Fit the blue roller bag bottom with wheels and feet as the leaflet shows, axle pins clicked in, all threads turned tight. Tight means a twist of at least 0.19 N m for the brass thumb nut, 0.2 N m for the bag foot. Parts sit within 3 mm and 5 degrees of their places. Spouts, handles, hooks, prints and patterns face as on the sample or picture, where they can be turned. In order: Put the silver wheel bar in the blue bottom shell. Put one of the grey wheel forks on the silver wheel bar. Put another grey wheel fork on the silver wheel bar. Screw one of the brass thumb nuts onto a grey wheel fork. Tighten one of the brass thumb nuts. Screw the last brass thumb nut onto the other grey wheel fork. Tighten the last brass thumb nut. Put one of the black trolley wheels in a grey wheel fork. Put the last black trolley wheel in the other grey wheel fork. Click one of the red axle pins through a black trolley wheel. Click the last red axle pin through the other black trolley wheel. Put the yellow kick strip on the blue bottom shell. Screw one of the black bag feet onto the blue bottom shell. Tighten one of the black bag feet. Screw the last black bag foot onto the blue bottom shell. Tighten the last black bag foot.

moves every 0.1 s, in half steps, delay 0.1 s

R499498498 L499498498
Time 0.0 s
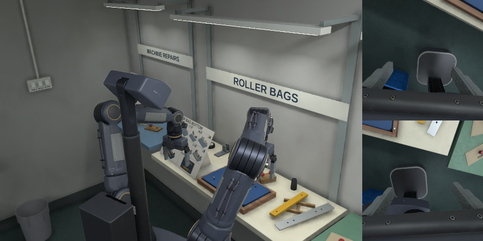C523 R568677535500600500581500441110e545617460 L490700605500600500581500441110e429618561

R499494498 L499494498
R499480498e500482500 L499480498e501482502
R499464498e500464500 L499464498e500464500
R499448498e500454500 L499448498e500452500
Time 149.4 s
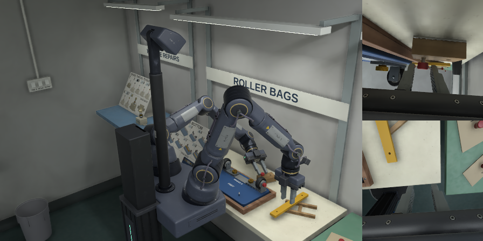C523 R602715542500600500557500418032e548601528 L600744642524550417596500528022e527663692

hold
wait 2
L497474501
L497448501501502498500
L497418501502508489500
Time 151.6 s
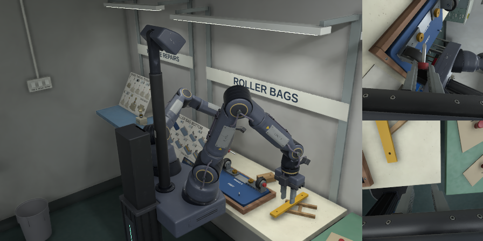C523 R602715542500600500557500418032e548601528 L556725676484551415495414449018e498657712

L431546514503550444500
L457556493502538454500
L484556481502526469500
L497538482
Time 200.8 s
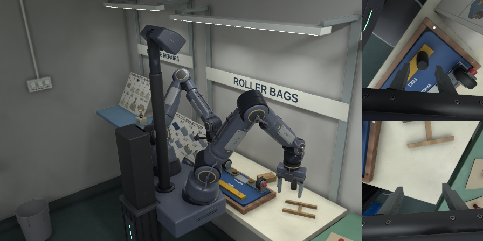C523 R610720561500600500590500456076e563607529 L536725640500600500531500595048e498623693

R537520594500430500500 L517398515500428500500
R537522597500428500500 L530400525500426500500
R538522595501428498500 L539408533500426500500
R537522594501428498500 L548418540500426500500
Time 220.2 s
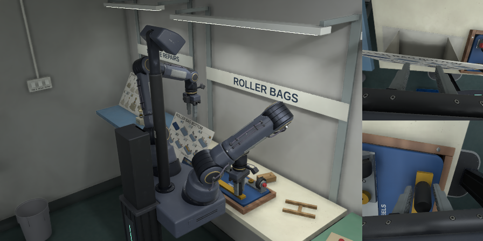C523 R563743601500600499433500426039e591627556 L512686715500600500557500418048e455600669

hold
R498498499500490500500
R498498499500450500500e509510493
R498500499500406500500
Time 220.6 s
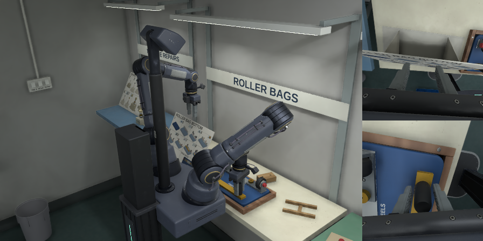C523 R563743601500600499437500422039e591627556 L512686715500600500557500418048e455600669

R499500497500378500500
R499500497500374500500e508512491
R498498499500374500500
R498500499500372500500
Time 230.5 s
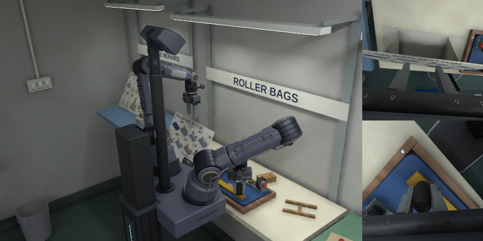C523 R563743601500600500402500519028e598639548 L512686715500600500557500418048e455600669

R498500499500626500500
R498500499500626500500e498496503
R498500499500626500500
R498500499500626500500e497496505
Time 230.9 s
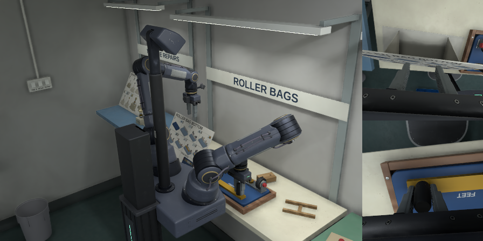C523 R563743601500600500454500589028e597637549 L512686715500600500557500418048e455600669

R498500499500626500500
R498500499500628500500e497496505
R498500499500626500500
R498500499500628500500
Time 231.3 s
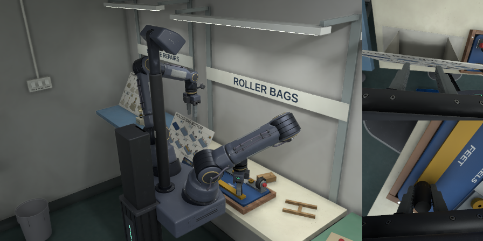C523 R563743601500600500539500592028e596636550 L512686715500600500557500418048e455600669

R498500499500628500500e499494506
R498500499500628500500
R498500499500626500500
R498500499500628500500e497494505
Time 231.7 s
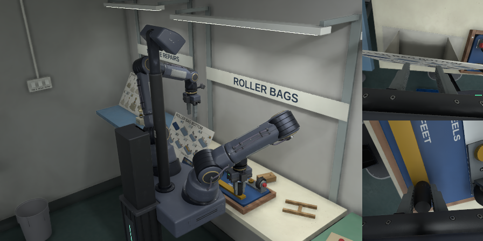C523 R563744601500600500596500527028e595634551 L512686715500600500557500418048e455600669

R498500499500628500500
R500500500500628500500
R500500500500626500500e496494507
R500500500500630500500
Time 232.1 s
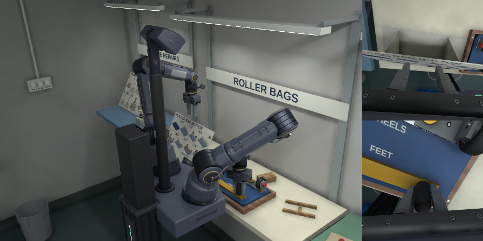C523 R563744601500600500582500443028e594632553 L512686715500600500557500418048e455600669

R500500500500626500500
R500500500500624500500e496492507
R500500500500628500500
R498500499500628500500e497494505
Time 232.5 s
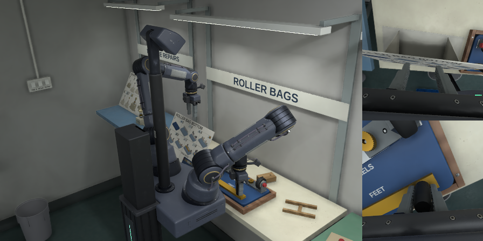C523 R563744601500600500507500400028e593630554 L512686715500600500557500418048e455600669

R498500499500620500511
R498500499500582500500
hold
hold
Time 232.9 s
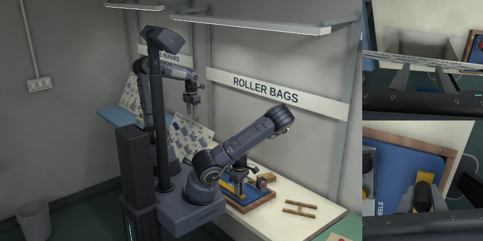C523 R562744601500600499437500423035e592629555 L512686715500600500557500418048e455600669

R499498497500498500500
R499498497500474500500
R499500497500446500500
R498500499500432500500e509510493
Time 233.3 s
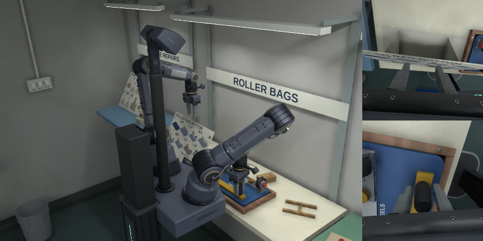C523 R563744601500600499439499421039e592629555 L512686715500600500557500418048e455600669

R498500499500432500478
R498498499502456501500
hold
R498498499501498498500
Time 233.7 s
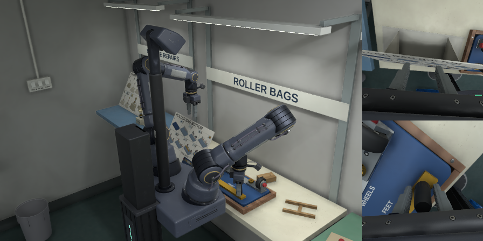C523 R563744601500600500477500403039e593630554 L512686715500600500557500418048e455600669

hold
hold
R498500499500508500500
R498500499500544500500
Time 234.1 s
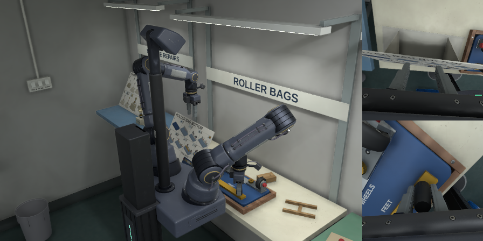C523 R563744601500600500478500403029e593630554 L512686715500600500557500418048e455600669

R500500500500578500500
R501500498500568500500
Re501502498
R498500499500508500500
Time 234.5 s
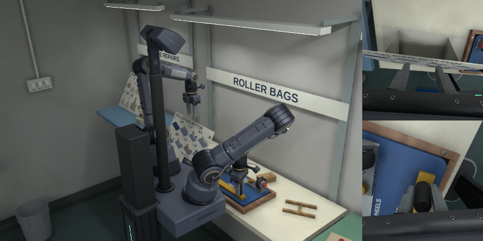C523 R563744601500600500445500417029e592629555 L512686715500600500557500418048e455600669

hold
hold
hold
R498500499500504500519
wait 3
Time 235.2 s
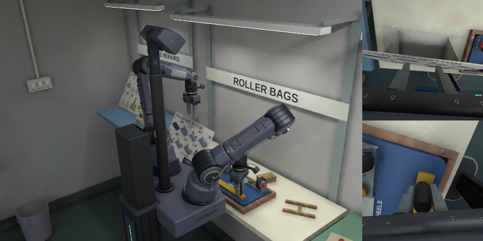C523 R563744601500600500443500418028e592629555 L512686715500600500557500418048e455600669

hold
hold
hold
hold
R498470499500490500500
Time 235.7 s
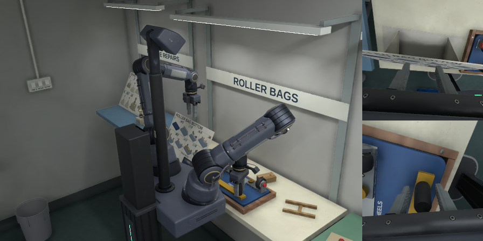C523 R563744601500600500442500419047e592629555 L512686715500600500557500418048e455600669

R498440499500478500500
R500414500500468500500e452442443
R502402501500464500500e446446435
R510396506500462500500e443452436
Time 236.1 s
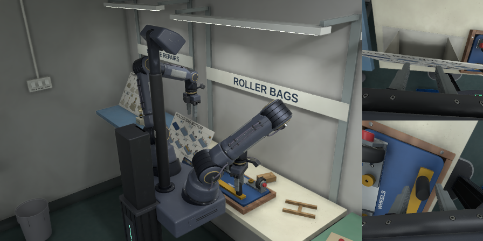C523 R562734601500600500453500412047e586622549 L512686715500600500557500418048e455600669

R519402511500460500500e450464447
R533434522500464500500e483492474
R544464531500470500500
R533488522499484502500
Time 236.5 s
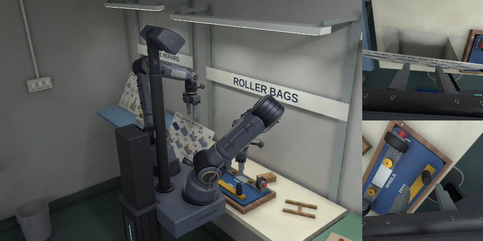C523 R566715604501600500478500402047e577615538 L512686715500600500557500418048e455600669

hold
hold
R498500499501500498500
hold
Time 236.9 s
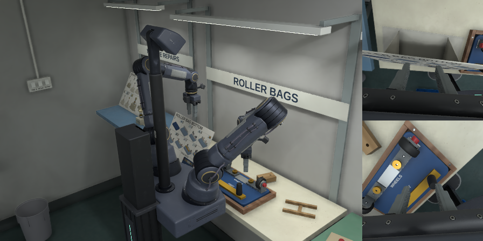C523 R571714606500600499485499401047e579617539 L512686715500600500557500418048e455600669

hold
hold
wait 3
R499498497
hold
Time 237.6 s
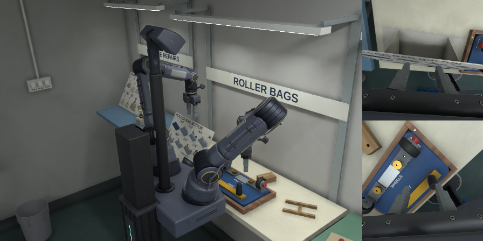C523 R571714607500600500485500401047e579617539 L512686715500600500557500418048e455600669

hold
hold
hold
hold
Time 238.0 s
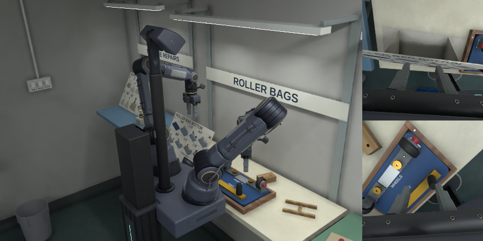C523 R571714607500600500485500401047e579617539 L512686715500600500557500418048e455600669

hold
hold
hold
hold
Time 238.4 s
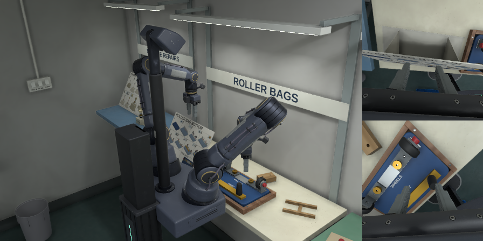C523 R571714607500600500485500401047e579617539 L512686715500600500557500418048e455600669

done
